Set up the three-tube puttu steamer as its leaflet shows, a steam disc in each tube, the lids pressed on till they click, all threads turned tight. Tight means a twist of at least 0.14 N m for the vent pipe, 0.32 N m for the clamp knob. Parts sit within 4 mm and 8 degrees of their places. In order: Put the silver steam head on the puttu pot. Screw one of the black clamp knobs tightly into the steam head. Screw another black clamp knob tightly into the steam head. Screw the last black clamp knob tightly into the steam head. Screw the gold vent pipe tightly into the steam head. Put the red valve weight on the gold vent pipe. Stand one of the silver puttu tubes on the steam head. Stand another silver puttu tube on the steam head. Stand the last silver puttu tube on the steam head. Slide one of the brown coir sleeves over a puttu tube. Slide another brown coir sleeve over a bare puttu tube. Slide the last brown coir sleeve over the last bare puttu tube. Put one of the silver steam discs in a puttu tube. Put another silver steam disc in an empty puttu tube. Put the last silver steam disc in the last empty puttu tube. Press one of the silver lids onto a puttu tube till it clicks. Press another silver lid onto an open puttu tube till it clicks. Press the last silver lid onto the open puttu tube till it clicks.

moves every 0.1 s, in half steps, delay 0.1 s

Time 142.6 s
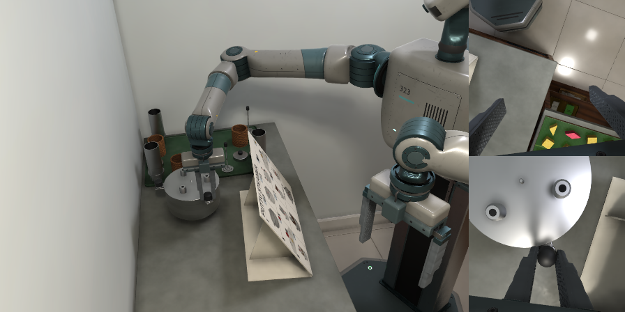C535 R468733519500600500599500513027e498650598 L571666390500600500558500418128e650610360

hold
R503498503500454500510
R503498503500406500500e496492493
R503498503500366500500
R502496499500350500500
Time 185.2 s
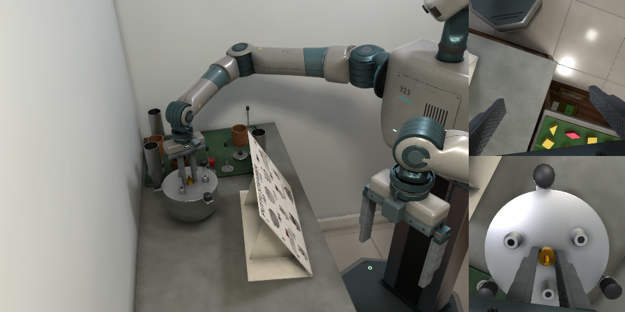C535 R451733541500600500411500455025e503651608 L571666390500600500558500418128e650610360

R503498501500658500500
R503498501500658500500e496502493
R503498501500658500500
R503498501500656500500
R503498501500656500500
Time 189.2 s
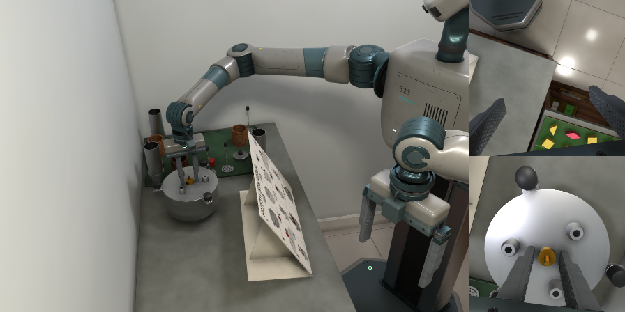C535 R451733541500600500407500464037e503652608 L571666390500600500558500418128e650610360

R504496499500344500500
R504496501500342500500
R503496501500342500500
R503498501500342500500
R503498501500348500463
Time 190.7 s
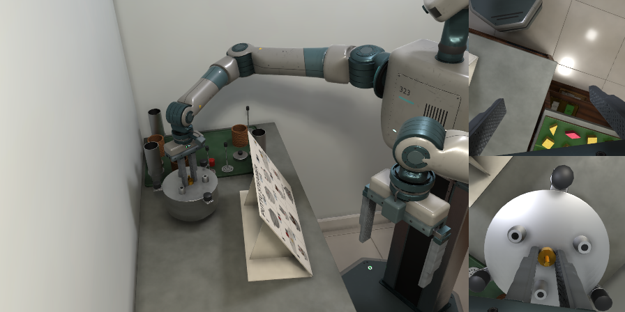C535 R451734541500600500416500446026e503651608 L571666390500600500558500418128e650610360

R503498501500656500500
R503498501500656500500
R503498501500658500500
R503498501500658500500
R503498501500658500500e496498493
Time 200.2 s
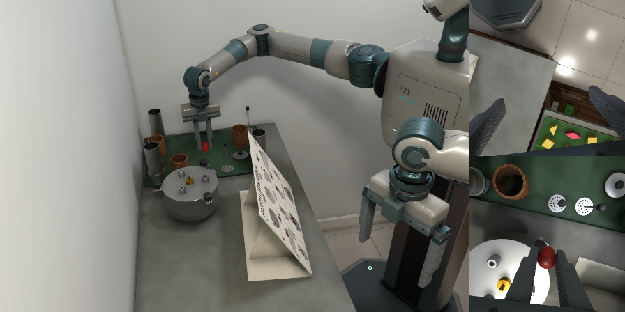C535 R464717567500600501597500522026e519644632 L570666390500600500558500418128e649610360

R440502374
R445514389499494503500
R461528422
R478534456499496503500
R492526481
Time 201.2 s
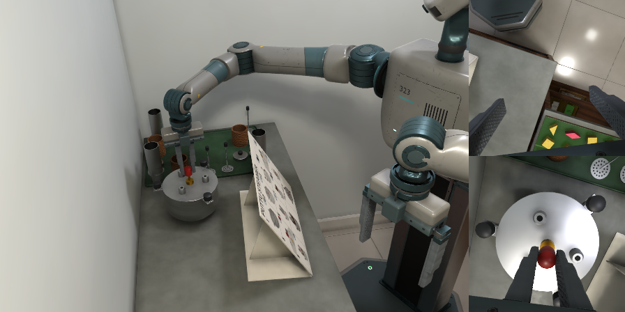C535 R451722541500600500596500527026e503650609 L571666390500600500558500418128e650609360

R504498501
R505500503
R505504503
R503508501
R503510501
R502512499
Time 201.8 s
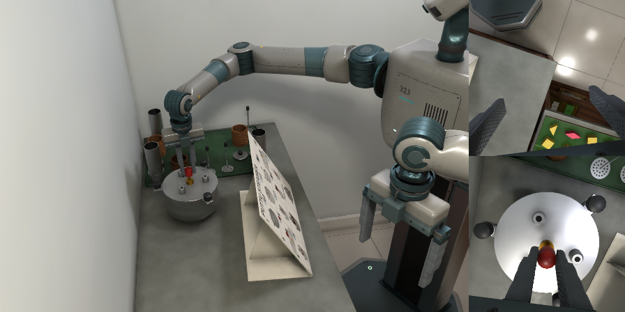C535 R451724542500600500596500527026e503650609 L571666390500600500558500418128e650609360

R502512499e496498493
R502512499
R503512501
R504512501
R504512501
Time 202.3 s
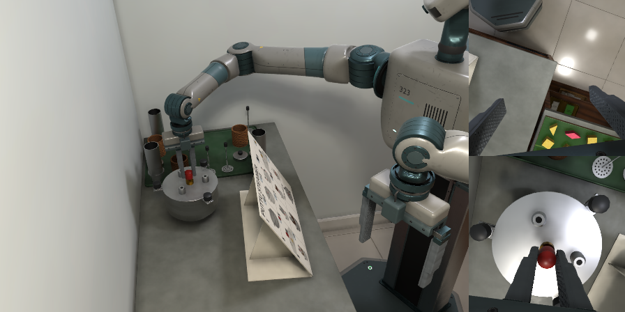C535 R451727542500600500596500527026e503650609 L571666390500600500558500418128e650610360

R502512499
R502512499
hold
hold
hold
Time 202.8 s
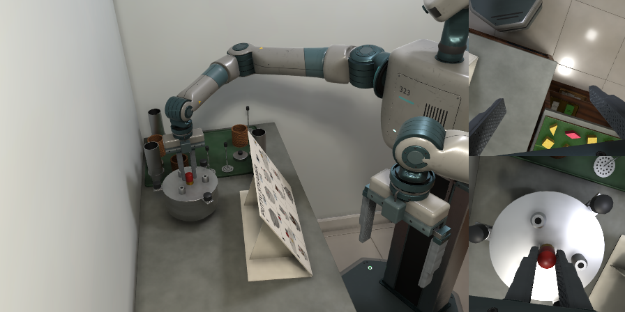C535 R451729542500600500596500527026e503651609 L571666390500600500558500418128e650610360

R504502499500500500513
hold
hold
hold
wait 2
R503482501
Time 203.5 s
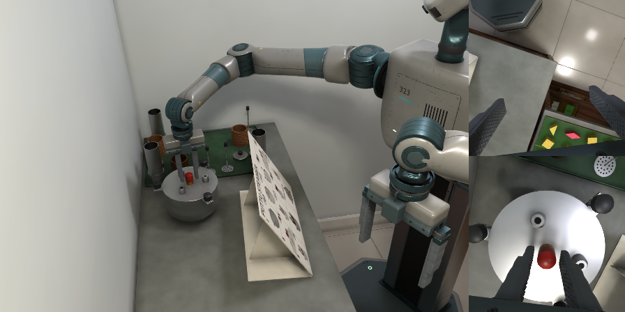C535 R451730542500600500596500527039e503652609 L570667390500600500558500418128e650610360

R503460501
R511436509
R531416526
R555418548500498500500
R578434570500496500500
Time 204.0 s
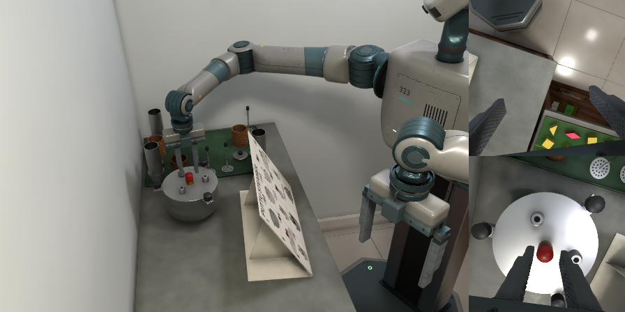C535 R453722543500600500596500527039e504649611 L570666390500600500558500418128e650610360

R595460586502494499500
R604478593
R607490597501494497535
R609494596
R609496596499494498500
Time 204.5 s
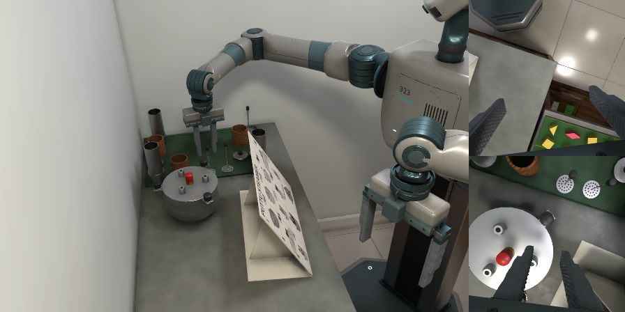C535 R469714558499600501595501530056e517645630 L571666390500600500558500418128e650610360

R609496596
R610496598499496498500
R610496598501496497500
R609496596501494497500e617476575
R609496596
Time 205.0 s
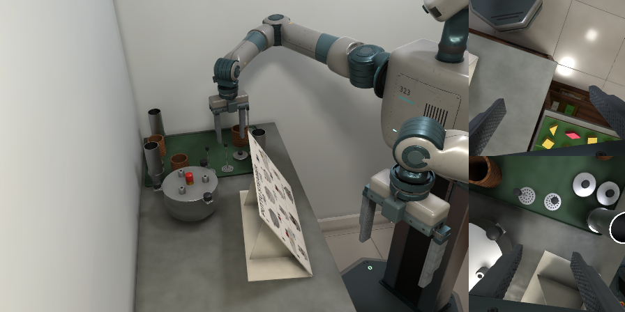C535 R490713577499600500594501533074e538639648 L571666390500600500558500418128e650610360

R605500591499496498500
R600508588499496498500
R583516573
R560524553500496500500
R536524529
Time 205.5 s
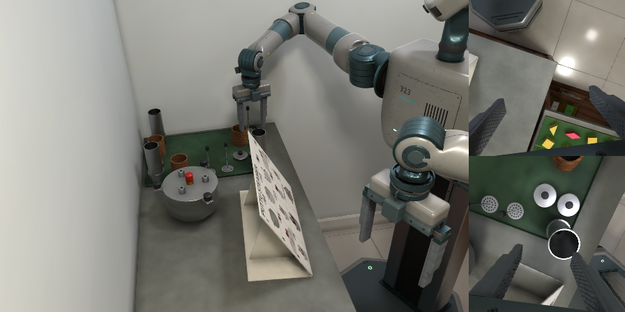C535 R510714595500600500593500536074e563634660 L571666390500600500558500418128e649610360

R519518513
hold
hold
hold
hold
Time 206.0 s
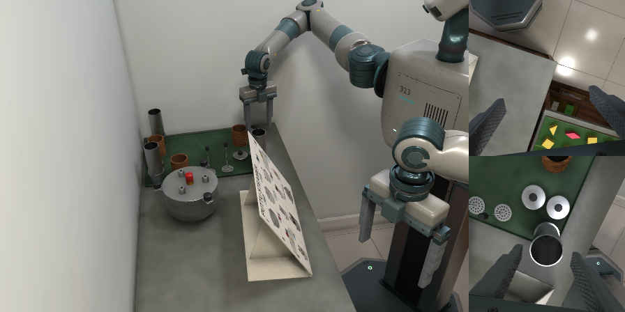C535 R514718599500600500593500537074e569632662 L570666390500600500558500418128e649610360

R503518501
R501538502e486510496
R501554502
R501560502
R501552502500500500500
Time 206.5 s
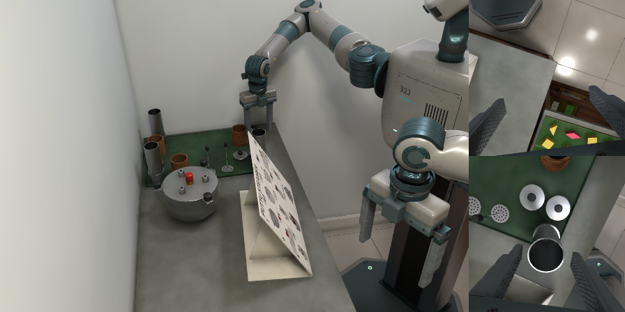C535 R514724599500600500593500537074e567633662 L571666390500600500558500418128e649610360

R502540499
R502524499
hold
hold
hold
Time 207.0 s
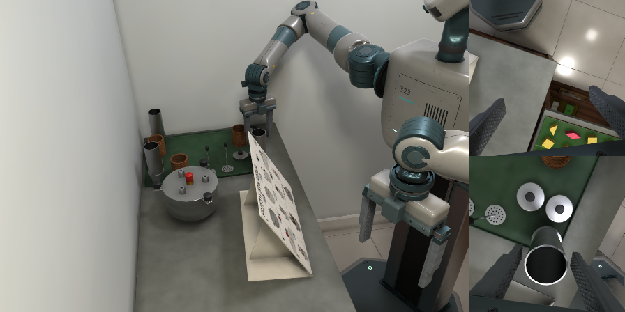C535 R514730600500600500593500537074e565633661 L571666390500600500558500418128e649610360

hold
R502498499500500500460
R502498499500500500460
R502498499500500500460
R503498501500500500490
R502484499500500500490
R502462499500500500490
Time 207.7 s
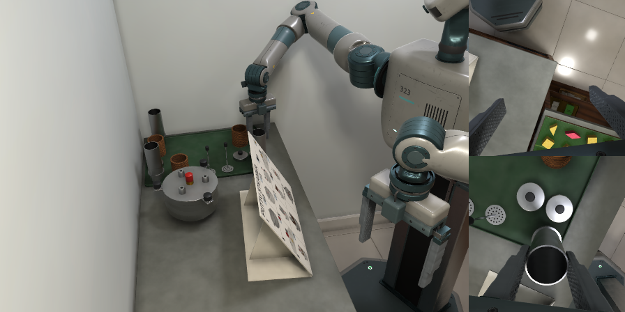C535 R514731599500600501593500537054e564633661 L571666390500600500558500418128e649610360

R493432490
R480404477e491506499
R462390457e464512490
R444390440e430522478
R430404423
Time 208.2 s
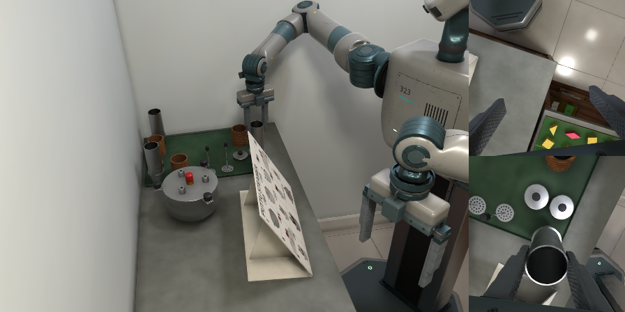C535 R511718597500600500593499537054e564634661 L571666390500600500558500418128e649610360

R420420412
R414432405
R409442400
R408448399
R407452397499500503500
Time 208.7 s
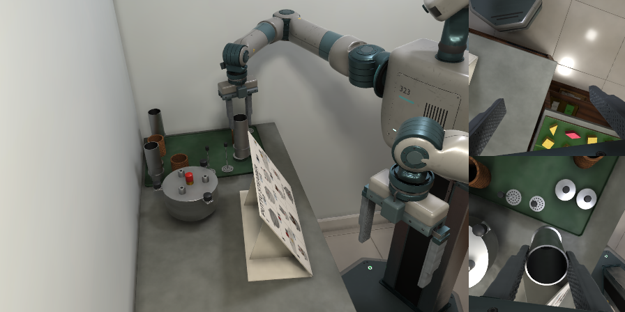C535 R495703581501600501593499537054e542638651 L570667390500600500558500418128e649610360

R407454397
R406456397
R406456397
R406456397e400502386 Le498500501
R406454397
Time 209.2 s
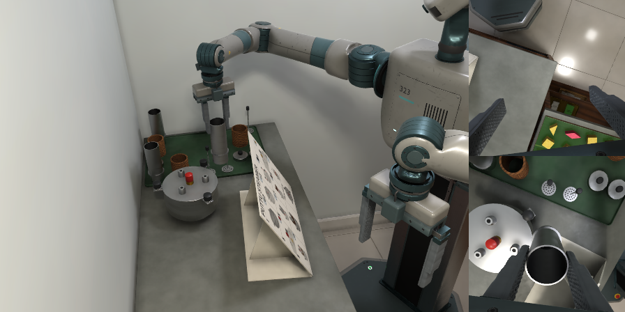C535 R476694561501600500593499537054e519641632 L570666390500600500558500418128e649610360

R406456397
R406462397
R405472395
R412496404
R425526420
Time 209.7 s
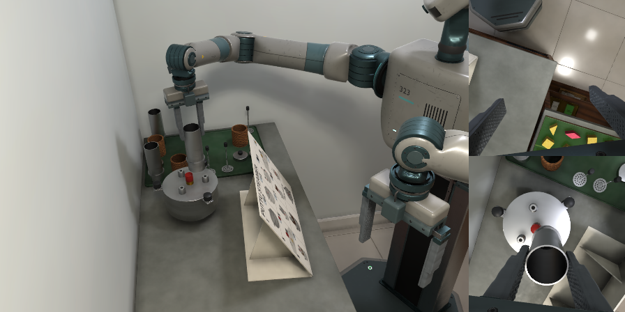C535 R457687540501600500593499537054e502641609 L571666390500600500558500418128e650609360

R449548444
R472554469
R488542489
R497524499
hold
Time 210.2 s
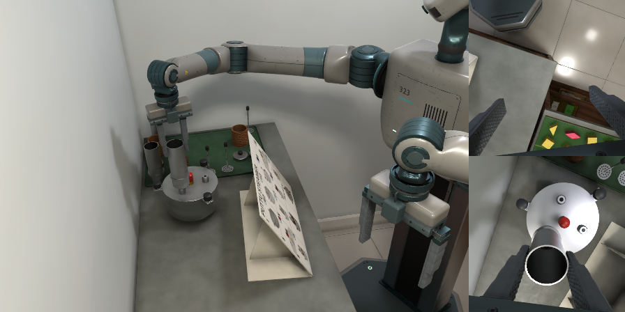C535 R446694529500600500593500537054e497643596 L570666390500600500558500418128e650609360

hold
hold
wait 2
R504498501
R504500499
R504504499
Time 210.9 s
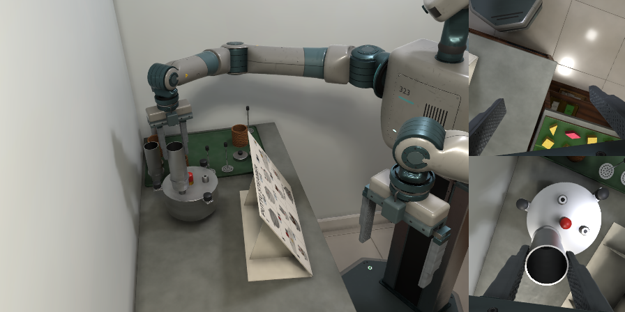C535 R446696529500600500593500537054e497644596 L571666390500600500558500418128e650609360

R502508499
R502510499
R503512501
R504512501
R504512501
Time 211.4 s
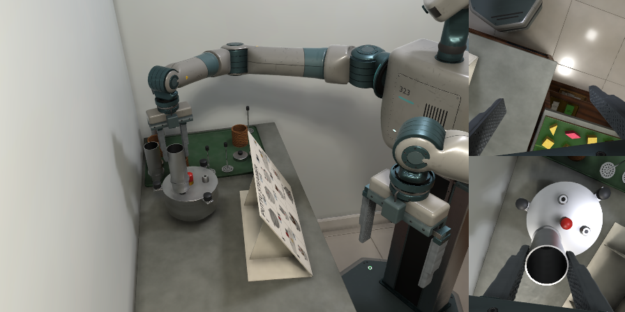C535 R446698529500600500593500537054e497645596 L571666390500600500558500418128e650609360

R503512501
R502512499
R502512499
R502512499
R502512499
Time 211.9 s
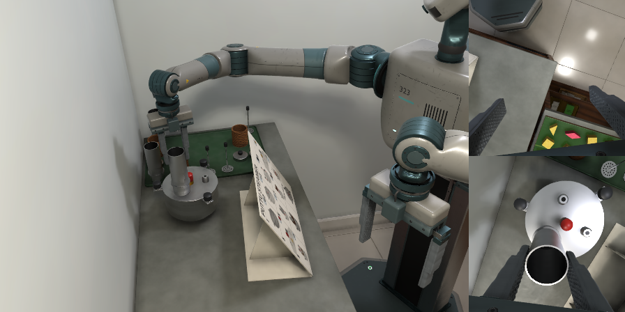C535 R446701529500600500593500537054e497646596 L571666390500600500558500418128e650609360

hold
hold
R503500501
hold
hold
R502496499
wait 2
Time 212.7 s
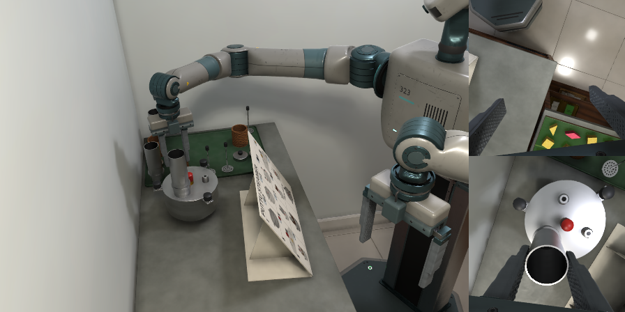C535 R446703529500600500593500537054e497647596 L571666390500600500558500418128e650609360

hold
hold
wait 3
R503498501500500500517
hold
R504496501
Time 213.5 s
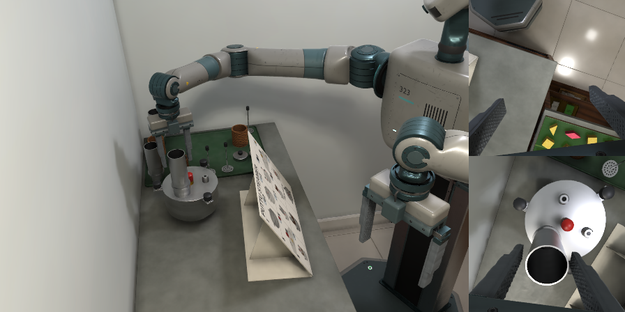C535 R446703529500600500593499537071e497647596 L571666390500600500558500418128e650609360

R504480501
R503458501
R496426508501510502500
R489404520501522502500
R473418548501540502500
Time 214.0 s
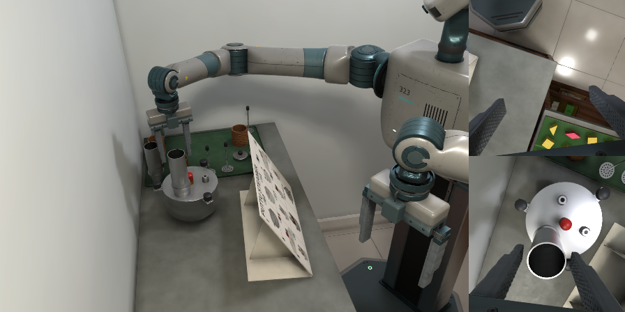C535 R445696530500600501594500535071e497645596 L571666390500600500558500418128e650609360

R457456578500554500500
R443502601500564500500
R438534611500570500503
R436552612500572500500
R438560611501572502500
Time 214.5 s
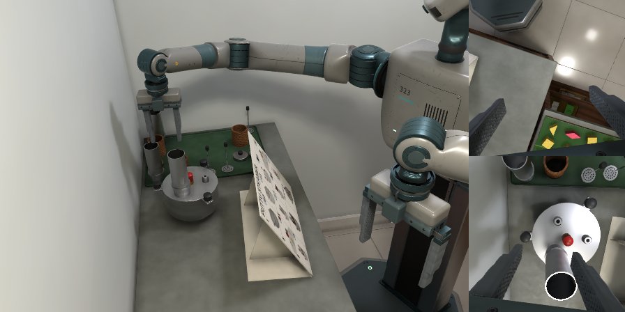C535 R436692545500600500600500498074e498642600 L571666390500600500558500418128e650609360

R437562609501572502500
R439564609501572502500
R439564609501572502500
R439564609501570502500
R442562604503568501500
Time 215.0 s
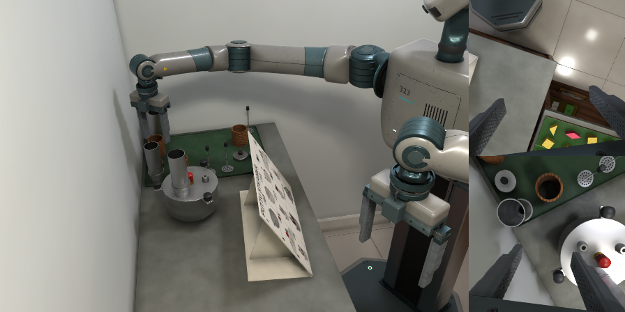C535 R423705567501600500587499450074e500646603 L571666390500600500558500418128e650609360

R446560596503564501500
R458554574503552503500
R472546553501538504500
R485530528501522504500
R494516514501512502500
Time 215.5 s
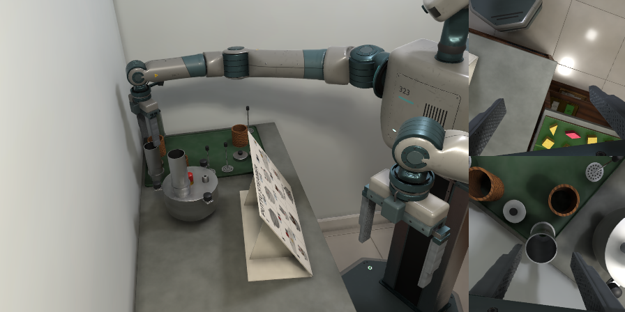C535 R414716583501600500563500422074e498649598 L570666390500600500558500418128e650609360

R499504504
hold
hold
hold
hold
hold
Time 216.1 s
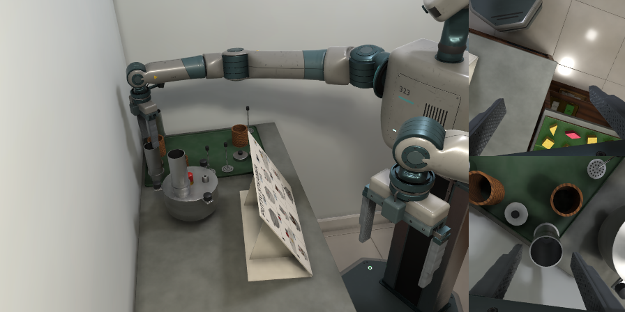C535 R413718584500600500560500420074e498650597 L571666390500600500558500418128e650609360

R506496498
R506494498
hold
hold
R504496499
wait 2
R503516501
R501536502
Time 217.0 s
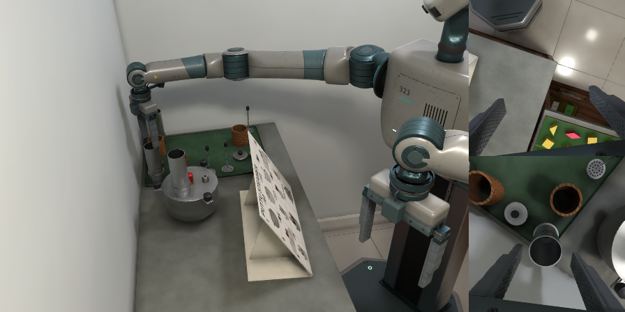C535 R413717584500600500560500420074e498650597 L571666390500600500558500418128e650609360

R501556502
R500562500
R502554499
R502542499
R504524501
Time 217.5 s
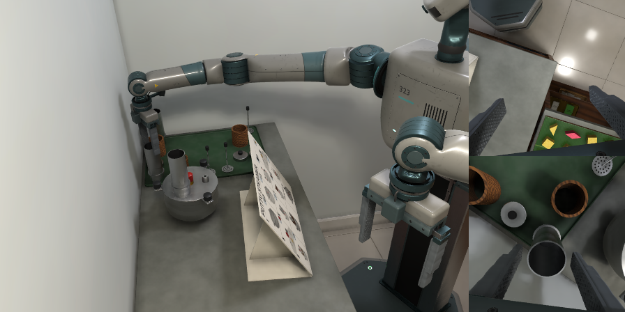C535 R412727584500600500560500420074e497654595 L570666390500600500558500418128e650609360

R504510501501500502460
R504500499501500502460
R504498499500500500460
R504498501500500500490
R504494501500500500490
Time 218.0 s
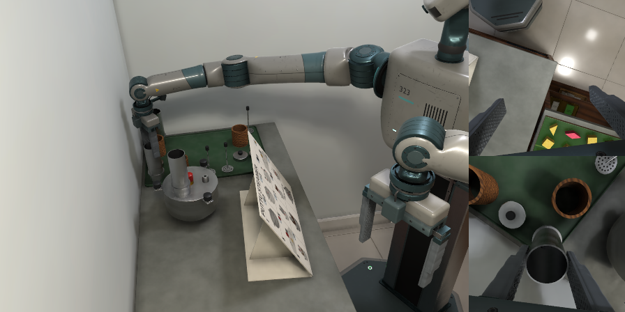C535 R412731584500600500560500420056e497656595 L571666390500600500558500418128e650609360

R506476498500498500490
R506452498500492500500
R514414491500476500500
R524388484500456500500
R543376470500442500500
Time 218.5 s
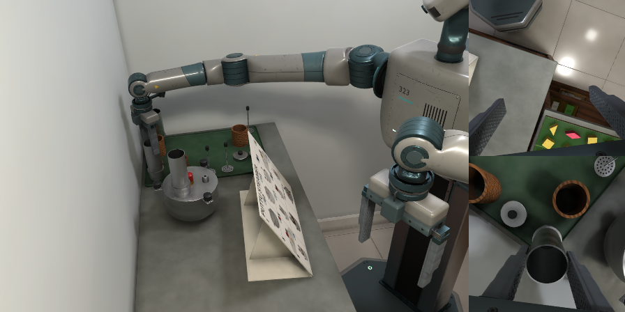C535 R413726584500600500563500422056e498653596 L570666390500600500558500418128e650609360

R558378457500436500500
R573390444500434500500e523460556
R585402436500432500500
R593416429497432499500
R602428425499432498500
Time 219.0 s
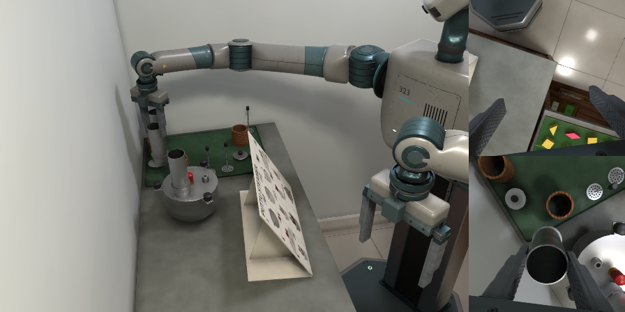C535 R423703576499600501589501454056e502645608 L571666390500600500558500418128e650609360

R605436420499432498500
R608442416499430498500
R610448416499430498500
R612452415499432496500
R611462413499432498500
